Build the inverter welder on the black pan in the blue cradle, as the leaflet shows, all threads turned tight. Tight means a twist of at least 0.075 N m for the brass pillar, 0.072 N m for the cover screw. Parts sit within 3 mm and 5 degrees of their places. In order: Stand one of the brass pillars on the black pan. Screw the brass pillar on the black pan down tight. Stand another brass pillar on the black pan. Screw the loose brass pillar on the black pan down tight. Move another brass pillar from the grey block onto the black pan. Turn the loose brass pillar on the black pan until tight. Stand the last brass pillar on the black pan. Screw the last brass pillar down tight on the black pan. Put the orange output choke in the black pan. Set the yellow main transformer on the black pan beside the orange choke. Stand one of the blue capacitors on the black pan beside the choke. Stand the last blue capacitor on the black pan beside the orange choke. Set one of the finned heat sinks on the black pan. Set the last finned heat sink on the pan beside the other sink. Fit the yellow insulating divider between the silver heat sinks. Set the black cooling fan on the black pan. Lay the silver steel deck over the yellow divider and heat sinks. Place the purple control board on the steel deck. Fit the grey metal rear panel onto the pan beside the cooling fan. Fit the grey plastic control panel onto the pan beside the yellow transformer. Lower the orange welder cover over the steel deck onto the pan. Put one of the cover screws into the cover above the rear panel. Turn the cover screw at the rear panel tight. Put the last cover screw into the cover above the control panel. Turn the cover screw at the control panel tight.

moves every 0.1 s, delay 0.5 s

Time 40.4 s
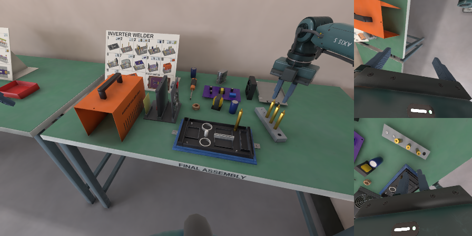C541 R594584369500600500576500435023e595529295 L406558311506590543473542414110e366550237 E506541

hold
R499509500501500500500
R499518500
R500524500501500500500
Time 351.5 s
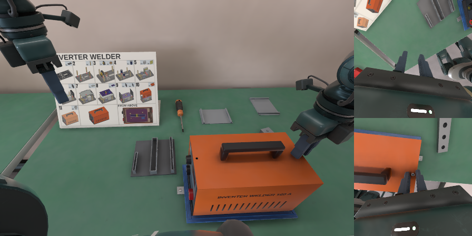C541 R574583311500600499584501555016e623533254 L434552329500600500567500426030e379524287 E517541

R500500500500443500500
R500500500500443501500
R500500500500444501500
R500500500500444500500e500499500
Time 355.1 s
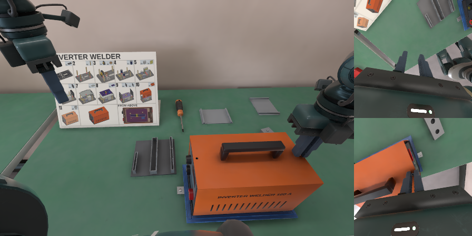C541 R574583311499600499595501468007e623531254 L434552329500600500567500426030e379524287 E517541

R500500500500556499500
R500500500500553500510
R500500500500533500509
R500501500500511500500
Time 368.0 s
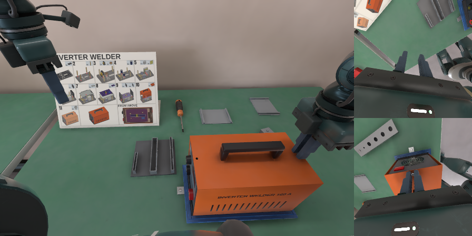C541 R574583311499600499486499401008e623529254 L434552329500600500567500426030e379524287 E517541

R500500500500500500510
R500500500500500500508
hold
hold
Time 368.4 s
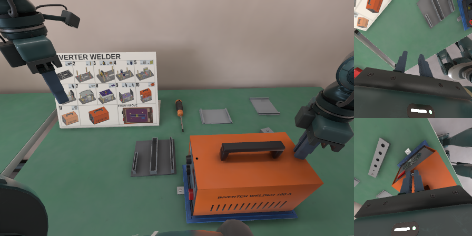C541 R574583311500600500458499409008e623529254 L434552329500600500567500426030e379524287 E517541

R500500500500496500500
R500500500500478500500
R500500500500459500500
R500500500500450500500
R500500500500448500500
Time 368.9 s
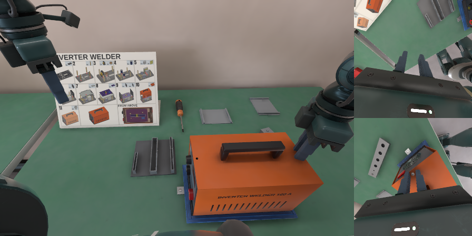C541 R574583311500600500458499409016e623529254 L434552329500600500567500426030e379524287 E517541

R500500500500448500500e500500500
R500500500500448500500
R500500500500448501500
R500500500499451501484
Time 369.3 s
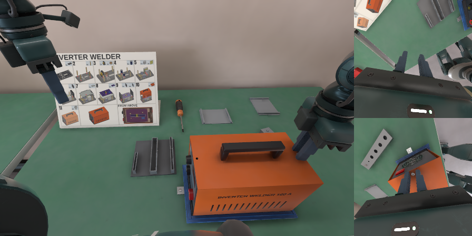C541 R574583311500600500498500400016e623530254 L434552329500600500567500426030e379524287 E517541

R500500500500469500500
hold
R500500500500499500500
R500500500500504500500
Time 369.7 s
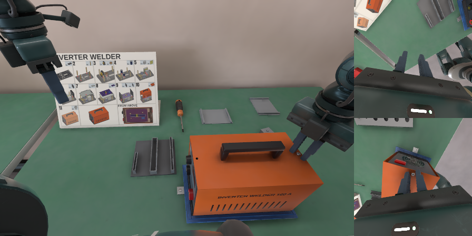C541 R574583311500600499569500428016e623531254 L434552329500600500567500426030e379524287 E517541

R500500500500522500500
R500500500500542500500e500496499
R500500500500551500500
R500500500500551499500
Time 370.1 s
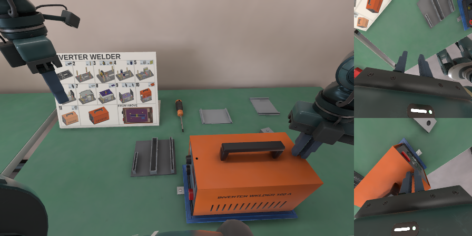C541 R574583311500600499591500458008e623532254 L434552329500600500567500426030e379524287 E517541

R500500500500552499500
R499500500500552500500e499495500
R500500500500552500500
R500500500500549500500
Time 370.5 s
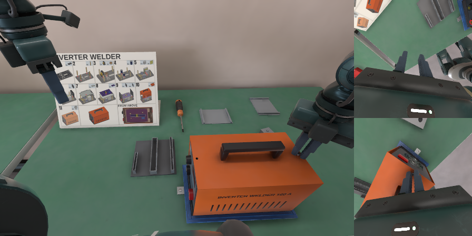C541 R574583311499600499566500425008e623531254 L434552329500600500567500426030e379524287 E517541

R500500500500531500500
R500500500500511500500
hold
hold
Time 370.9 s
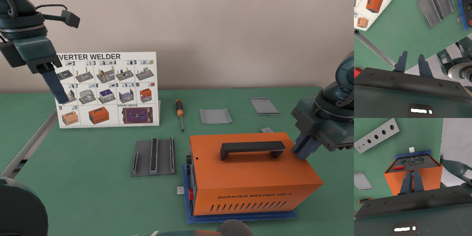C541 R574583311500600499494499400008e622529254 L434552329500600500567500426030e379524287 E517541

R500500500499500500510
hold
R500500500500500500500
hold
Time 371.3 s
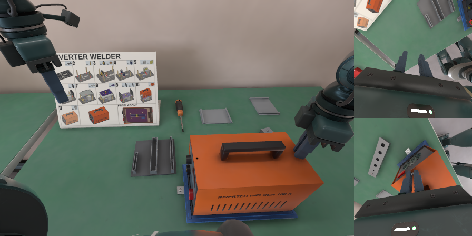C541 R574583311500600500458499409008e622529254 L434552329500600500567500426030e379524287 E517541

R500499500
R500492500
R500485500
R500483500
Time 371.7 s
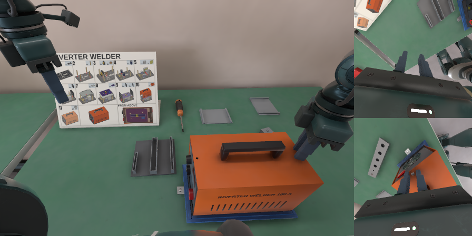C541 R574583311500600499458499409018e622529254 L434552329500600500567500426030e379524287 E517541

R500485500
R500491500
hold
hold
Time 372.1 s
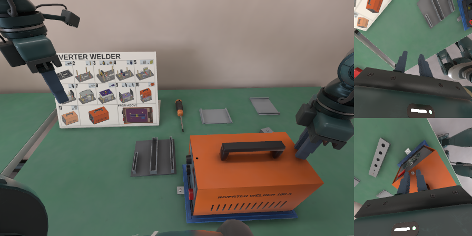C541 R574580311500600499458499409018e622527254 L434552329500600500567500426030e379524287 E517541

R500500500
R501500501500500500503
R505499506
R508498510
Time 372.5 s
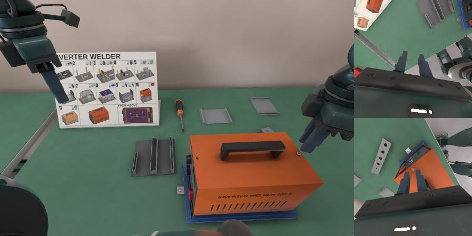C541 R574575311500600499458499409018e622526254 L434552329500600500567500426030e379524287 E517541

R505499508
hold
R500500500
hold
hold
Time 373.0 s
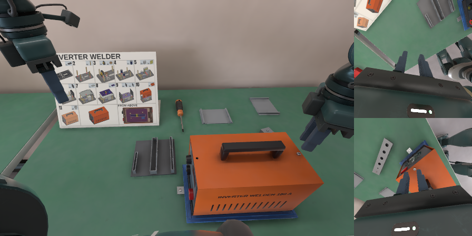C541 R575575312500600499458499409021e622526254 L434552329500600500567500426030e379524287 E517541

hold
B504501500
B514505500
B523508500
B523508500
B513505500
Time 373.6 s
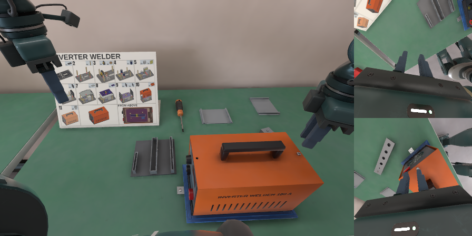C541 R576575314500600499458499409021e621526255 L434552329500600500567500426030e379524287 E517541

hold
hold
hold
hold
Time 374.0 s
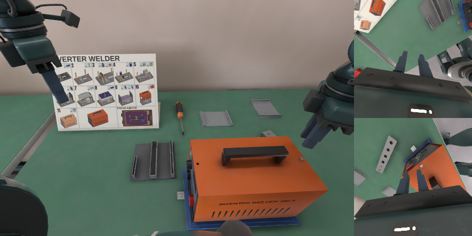C541 R576575314500600499458499409021e621526255 L435552329500600500567500426030e379524287 E517541

hold
hold
R507499511500499500500
R515498523500498500500
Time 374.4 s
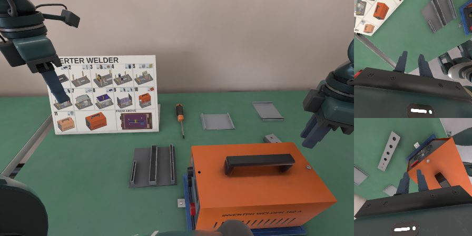C541 R576575314500600499458499409021e621526255 L435552329500600500567500426030e379524287 E517541

R521502535500496500500
R523508543500494500500
R521520546500493500500
R518530544500493500500
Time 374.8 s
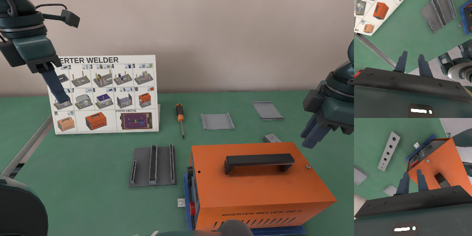C541 R576575314500600499458499409021e621526255 L434552329500600500567500426030e379524287 E517541

R514539541501494500500
R510543537501494500500
R506546534501494500500
R503544530501495500500
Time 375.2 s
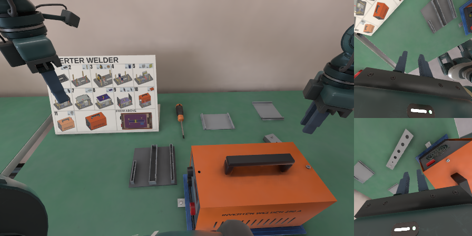C541 R585577330499600499464499407021e615528264 L434552329500600500567500426030e379524287 E517541

R500536523501496500500
R498524516
R498512509501499499500
hold
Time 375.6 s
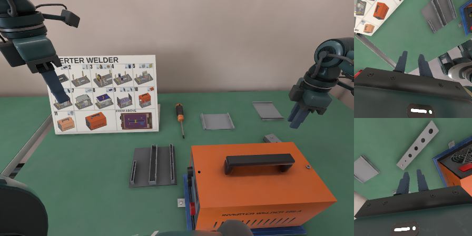C541 R591591346499600499472498404021e608535273 L434552329500600500567500426030e379524287 E517541

hold
R501500500
hold
R500502500
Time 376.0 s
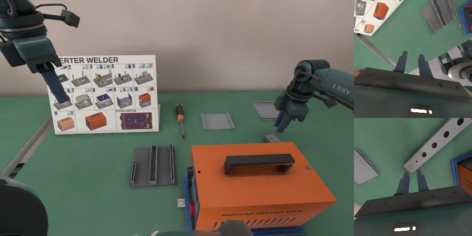C541 R591607356499600499478499402021e596544282 L434552329500600500567500426030e379524287 E517541

R500511500
R501521501
R501523501
R501520500
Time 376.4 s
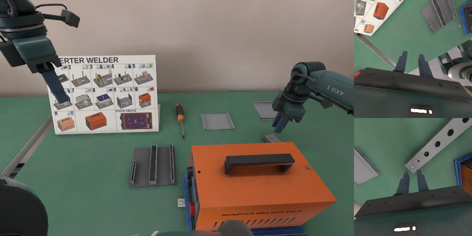C541 R591607357500600500478500402021e596544282 L434552329500600500567500426030e379524287 E517541

R500516500
R500511500
R500506500
R500504500
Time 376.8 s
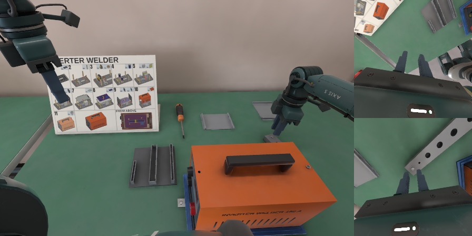C541 R592613357499600500478500402021e594548283 L434552329500600500567500426030e379524287 E517541

hold
R500504500500499501480
hold
hold
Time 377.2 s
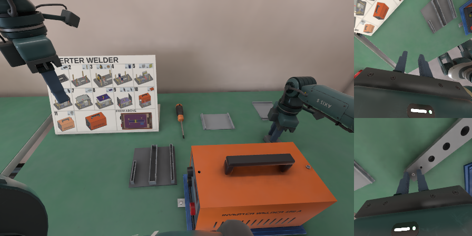C541 R592619357500600500478500402020e593550284 L435552329500600500567500426030e379524287 E517541

R500504499499500500500
hold
hold
hold
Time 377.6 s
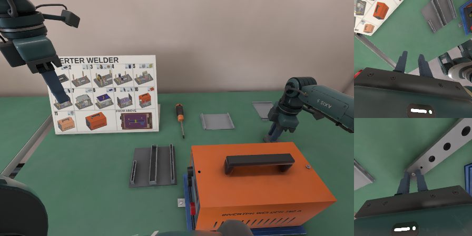C541 R592619358499600501479500402014e594550283 L435552329500600500567500426030e379524287 E517541

hold
R500498499
R500492499
R500487500
R500488500
R500493500
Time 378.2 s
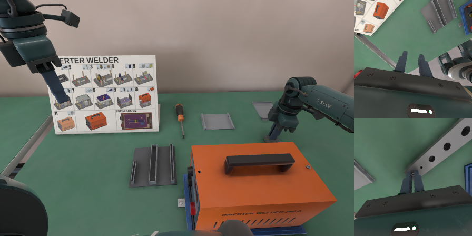C541 R592619357499600500479500402008e593550284 L435552329500600500567500426030e379524287 E517541

hold
hold
hold
hold
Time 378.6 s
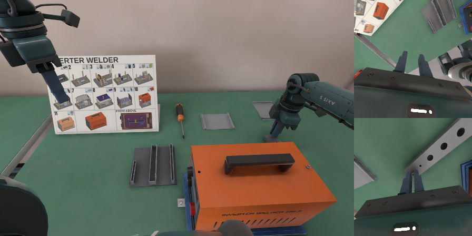C541 R592615357499600500479500402008e594548283 L434552329500600500567500426030e379524287 E517541

hold
R499501501
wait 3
R500495499500497500500
R499489499500491500500
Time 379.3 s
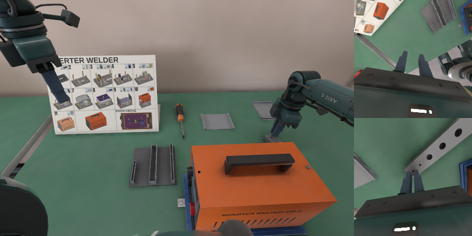C541 R592614357499600500479500402008e594548283 L434552329500600500567500426030e379524287 E517541

R496485499500481500500
R492485497500473500500
R488483496501468500500
R486481495501466501500
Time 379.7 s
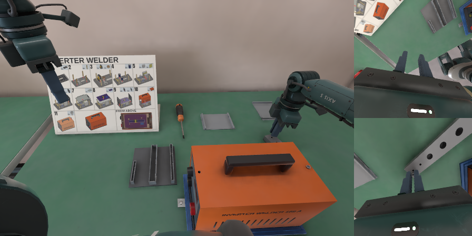C541 R592614357499600500480499402008e594548283 L434552329500600500567500426030e379524287 E517541

R484479494500465501500
R482479493500465500500
R481480493500465500500
R481480493500465500500
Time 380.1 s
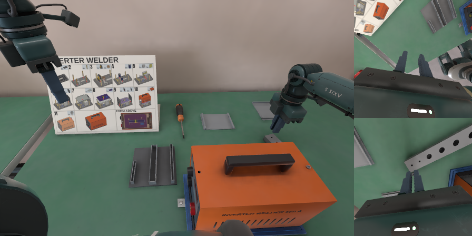C541 R588607356499600500518500402008e597544282 L434552329500600500567500426030e379524287 E517541

R481481492500465500500
R480481491500465500500
R480482492500465501500
R481482492500465501500
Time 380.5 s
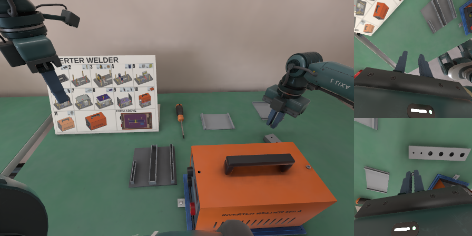C541 R582599354499600500560501420008e599540281 L434552329500600500567500426030e379524287 E517541

R480484491500465500500
R481484491500465500500
R481484491500465500500e498490500
R481486490500466500500e498490500
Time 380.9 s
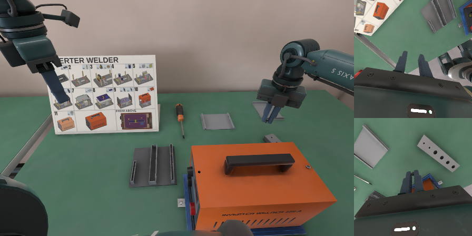C541 R572589350499600500595501468008e600535280 L434552329500600500567500426030e379524287 E517541

R480487489500466500500
R480487490500465501500
R481488490500465501500
R481489489500465500500
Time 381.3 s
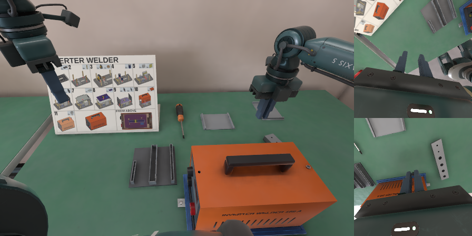C541 R563582346499600500598501522008e599531280 L434552329500600500567500426030e379524287 E517541

R481490489500465500500
R482491489500465500500
R483492488500465500500
R482492487500465501500
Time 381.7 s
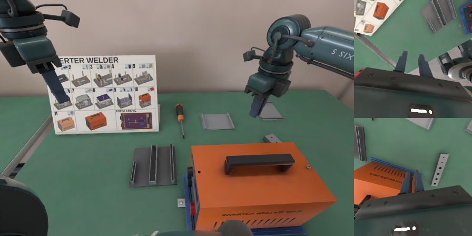C541 R555577341499600500573501568008e598529280 L434552329500600500567500426030e379524287 E517541

R482493487500465501500
R482495487500465500500
R482496486500465500500
R483497486500466500500
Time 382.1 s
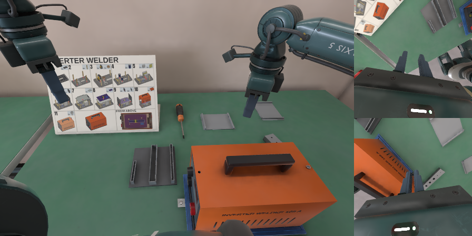C541 R547572336500600500528500596008e597527281 L434552329500600500567500426030e379524287 E517541

R483498485500466500500
R482499484500465500500
R482501483500465500500
R482502483500465500500
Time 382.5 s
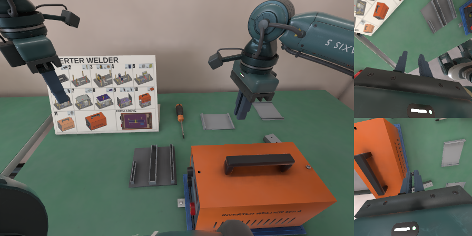C541 R539570330499600500475500597008e595527282 L434552329500600500567500426030e379524287 E517541

R482503482500465500500
R482504480500465500500
R482506478500466500500
R481508475500465501500e495503503
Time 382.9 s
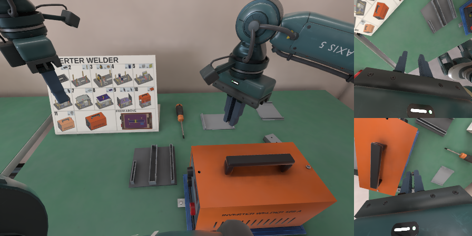C541 R531570323500600500430500571008e593528283 L434552329500600500567500426030e379524287 E517541

R479510472500466501500
R479511471500468500500
R481510475500474500500
R486507481500483500500
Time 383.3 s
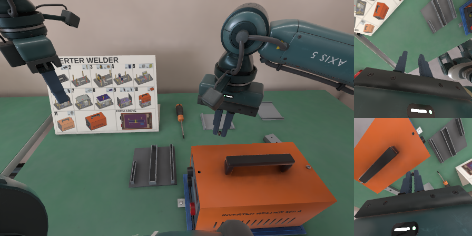C541 R523571315500600500403500526008e591529285 L434552329500600500567500426030e379524287 E517541

R493504489500492500500
hold
hold
R500500501500500500500
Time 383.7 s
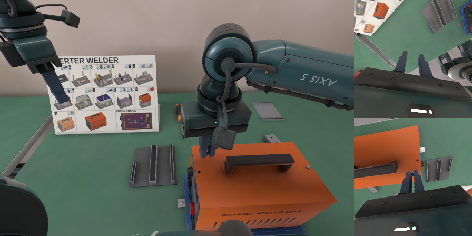C541 R514576303499600500402499479008e587532287 L435552329500600500567500426030e379524287 E517541

hold
R500501500
R500506498499500500500
R500510497
R500510499
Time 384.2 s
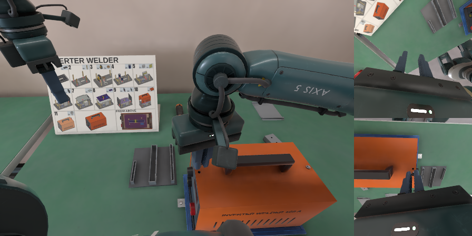C541 R512577300499600500404499471008e586532287 L434552329500600500567500426030e379524287 E517541

R500507500
R500504500
R500502500500502500500
R500501500500512500500
R500501500500523500500
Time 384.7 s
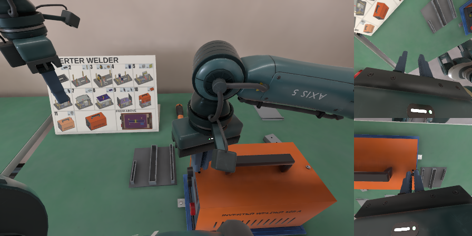C541 R512580299499600499404499471008e586534287 L434552329500600500567500426030e379524287 E517541

R500501500499534499500
R500502500499543499500
R500502500500549500500
R500501500500553500500
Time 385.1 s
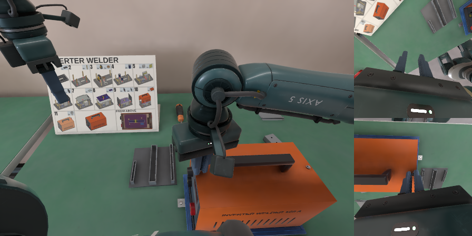C541 R512581299499600499403499475008e586535287 L434552329500600500567500426030e379524287 E517541

R500500500500555500500
R499499500500555500500
R499499500500555499500e500490499
R500499500500555499500
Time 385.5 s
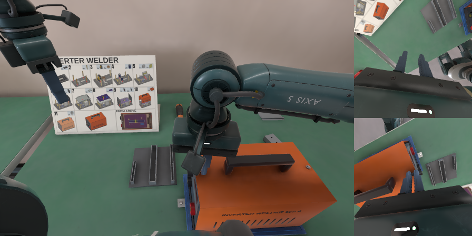C541 R512582299500600499405500530008e586534287 L434552329500600500567500426030e379524287 E517541

R500499500500555500500
R500499500500555500500
R500499500500555500500
R499499500500556500500
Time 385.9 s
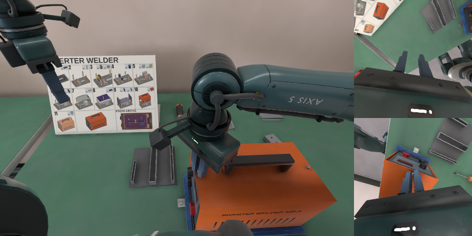C541 R512582299499600499457501590008e586531287 L434552329500600500567500426030e379524287 E517541

R500499500500555500500
R500499501500555500500
R500499501499556500500e498488498
R500499501499555499500
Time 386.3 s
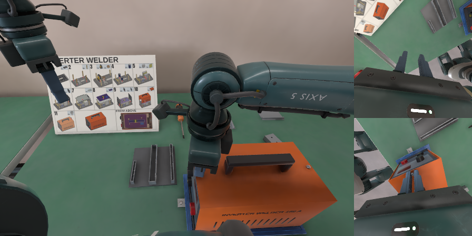C541 R512582299499600499528501596008e586528287 L434552329500600500567500426030e379524287 E517541

R500499500500555499500
R500499500500556499500
R500499500500556500500
R500499500500555500500
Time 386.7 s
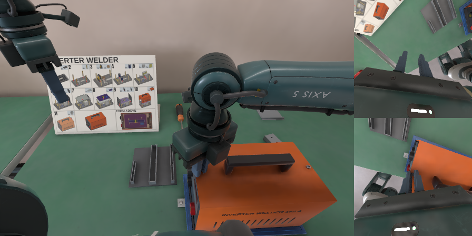C541 R512582299499600499590501543008e586526286 L434552329500600500567500426030e379524287 E517541

R500499500500555499500
R500499500500551499500
R500499500500533500500
hold
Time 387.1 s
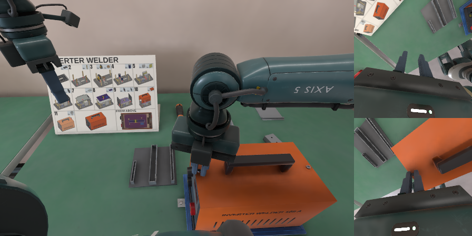C541 R512582299499600499588500453008e586520285 L434552329500600500567500426030e379524287 E517541

hold
hold
R500499500500500500510
R500499500500500500508
